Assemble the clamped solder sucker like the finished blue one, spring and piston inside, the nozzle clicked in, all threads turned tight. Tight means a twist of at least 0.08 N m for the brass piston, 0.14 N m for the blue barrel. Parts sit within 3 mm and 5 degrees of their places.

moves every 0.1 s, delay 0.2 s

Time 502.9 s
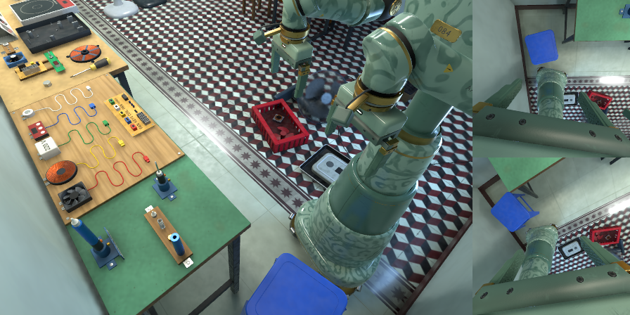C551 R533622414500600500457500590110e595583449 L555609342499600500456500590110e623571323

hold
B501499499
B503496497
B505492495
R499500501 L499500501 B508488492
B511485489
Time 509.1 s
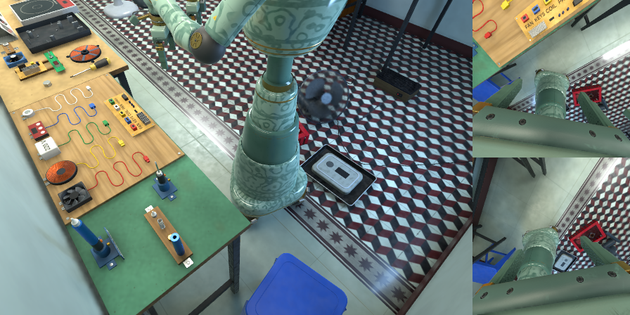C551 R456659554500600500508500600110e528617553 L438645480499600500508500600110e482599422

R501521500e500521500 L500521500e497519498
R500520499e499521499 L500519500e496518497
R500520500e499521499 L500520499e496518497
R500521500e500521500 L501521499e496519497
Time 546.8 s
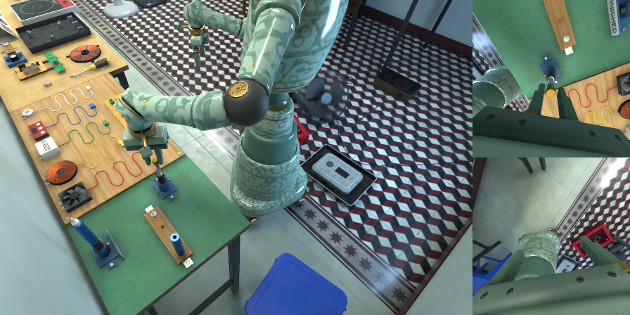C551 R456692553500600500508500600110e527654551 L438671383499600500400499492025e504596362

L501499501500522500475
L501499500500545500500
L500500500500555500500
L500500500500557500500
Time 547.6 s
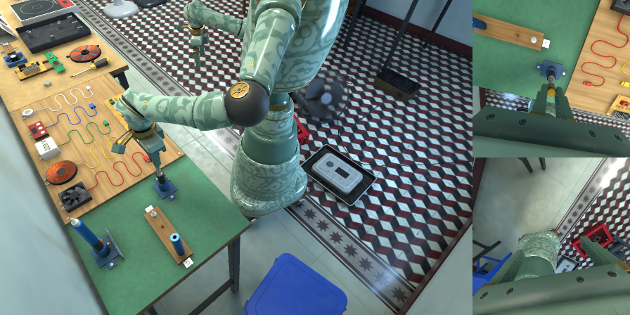C551 R456692553500600500508500600110e527654551 L438671383500600500442500581016e505597362

L499500500500557500500
L499500500501557500500
L499500501501557500500
L499500501500557500500
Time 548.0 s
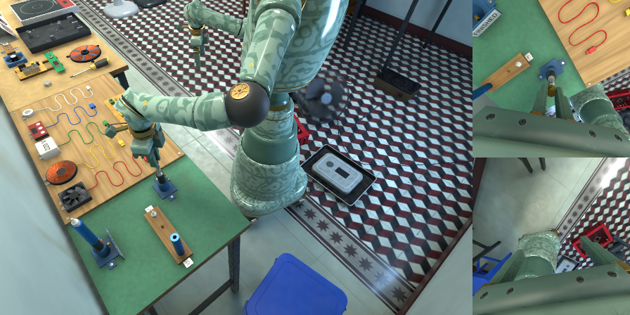C551 R456692553500600500508500600110e527654551 L438671383500600500522500598016e505597363

L499500501500557500500
L499500501501556500500
L500500501501557500500
L500500501501557500500
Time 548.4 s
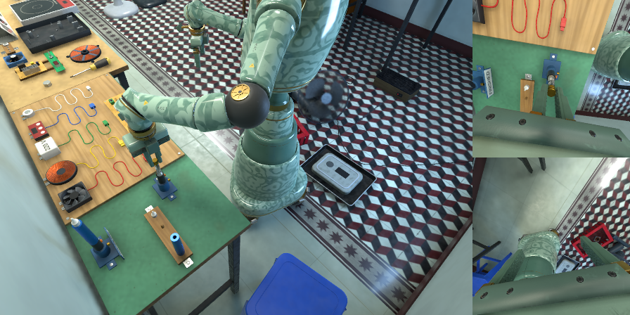C551 R456692553500600500508500600110e527654551 L438671383500600499587501549016e505598363

L500500501501557500500e502505501
L500500501501558500500
L500500501500557500500
L500500501500557500500
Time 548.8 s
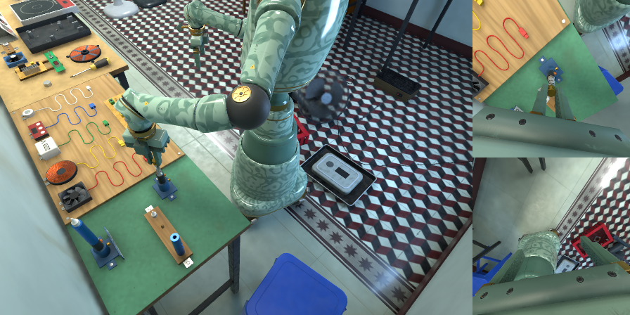C551 R456692553500600500508500600110e527654551 L438671383499600500595501468016e505599363

L500500501501557500500
L500500501501558500500
L500500501500557500500
L500500501500557500500
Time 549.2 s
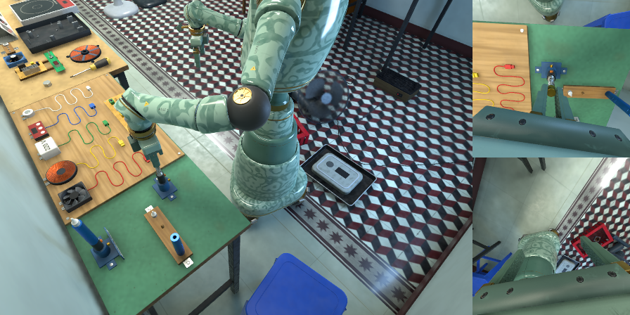C551 R456692553500600500508500600110e527654551 L438671383499600500540500408016e506600363

L500500501501556500500
L500500501501553500500
L500500500500534500500
L500500500500513500500
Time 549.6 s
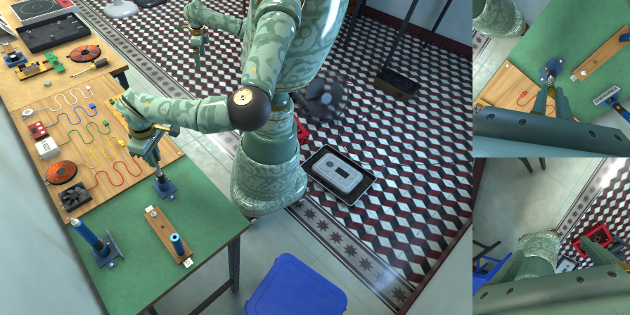C551 R456692553500600500508500600110e527654551 L438671383499600500459499409016e506601363

hold
hold
L500500500500478500510
L500500500500456500509
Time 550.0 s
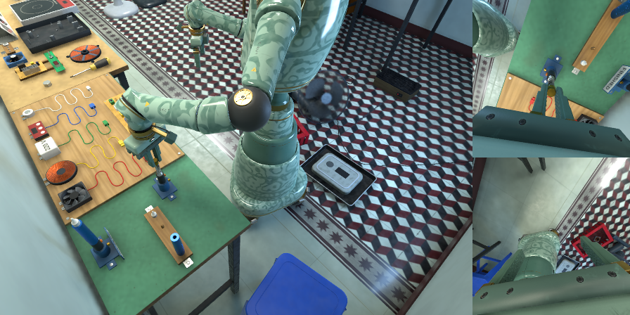C551 R456692553500600500508500600110e527654551 L438671383499600500441499419016e506601363

L500500500500446500500
L500500500500444500500
L501499500500443500500
L501499500500442500500
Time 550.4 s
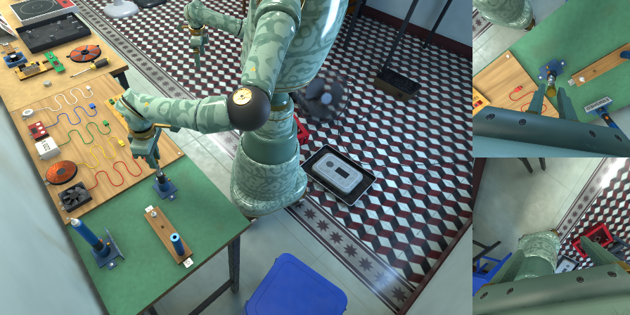C551 R456692553500600500508500600110e527654551 L438671383499600500499500400025e506601363

L500500500500443500500
L500500500500443500500
L500499500499443500500
L500499500499443500500
